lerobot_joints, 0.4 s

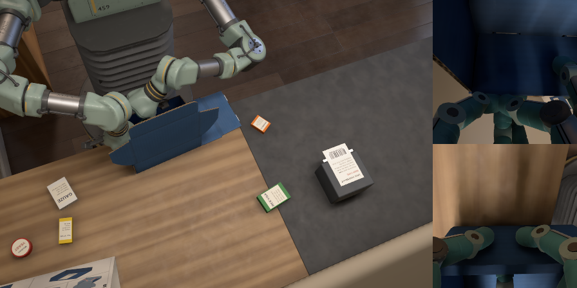R joints 105 27 -107 96 -106 94 63, 512 -119 893, 0 0 -100, -90 43 0, 26, tips 0 -21 147, 18 11 147, -18 11 147. L joints 67 20 -65 112 -129 75 102, 457 -114 923, 12 -75 -65, 81 45 -36, 0, tips 0 0 143, 3 -8 146, -6 -6 147. Torso joints 276. Base. Camera 1010 -113 2024, -34 20 -92, 37 93 6
{"right_j1.pos": 104.7, "right_j2.pos": 27.1, "right_j3.pos": -106.9, "right_j4.pos": 96.1, "right_j5.pos": -106.4, "right_j6.pos": 94.0, "right_j7.pos": 63.1, "right_grip.pos": 18, "right_thumb_x.pos": 0.0, "right_thumb_y.pos": -20.7, "right_thumb_z.pos": 146.8, "right_index_x.pos": 18.0, "right_index_y.pos": 10.5, "right_index_z.pos": 146.8, "right_middle_x.pos": -18.1, "right_middle_y.pos": 10.6, "right_middle_z.pos": 146.9, "left_j1.pos": 67.5, "left_j2.pos": 20.1, "left_j3.pos": -64.8, "left_j4.pos": 112.2, "left_j5.pos": -129.0, "left_j6.pos": 75.2, "left_j7.pos": 101.6, "left_grip.pos": 0, "left_thumb_x.pos": 0.0, "left_thumb_y.pos": 0.1, "left_thumb_z.pos": 143.2, "left_index_x.pos": 3.3, "left_index_y.pos": -8.3, "left_index_z.pos": 146.0, "left_middle_x.pos": -6.2, "left_middle_y.pos": -6.2, "left_middle_z.pos": 146.9, "t1.pos": 275.9, "forward.pos": 0.0, "left.pos": 0.0, "turn_left.pos": 0.0}

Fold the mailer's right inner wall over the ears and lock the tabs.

{"right_j1.pos": 105.5, "right_j2.pos": 27.0, "right_j3.pos": -106.8, "right_j4.pos": 95.5, "right_j5.pos": -105.7, "right_j6.pos": 94.7, "right_j7.pos": 61.9, "right_grip.pos": 19, "right_thumb_x.pos": 0.0, "right_thumb_y.pos": -20.2, "right_thumb_z.pos": 146.8, "right_index_x.pos": 18.4, "right_index_y.pos": 10.5, "right_index_z.pos": 146.8, "right_middle_x.pos": -18.0, "right_middle_y.pos": 10.3, "right_middle_z.pos": 146.9, "left_j1.pos": 66.8, "left_j2.pos": 19.8, "left_j3.pos": -65.8, "left_j4.pos": 111.6, "left_j5.pos": -129.2, "left_j6.pos": 75.4, "left_j7.pos": 101.3, "left_grip.pos": 35, "left_thumb_x.pos": 0.0, "left_thumb_y.pos": -25.9, "left_thumb_z.pos": 122.6, "left_index_x.pos": -31.3, "left_index_y.pos": 18.7, "left_index_z.pos": 107.1, "left_middle_x.pos": 31.3, "left_middle_y.pos": 17.6, "left_middle_z.pos": 106.3, "t1.pos": 275.5, "forward.pos": 0.0, "left.pos": 0.0, "turn_left.pos": 0.0}
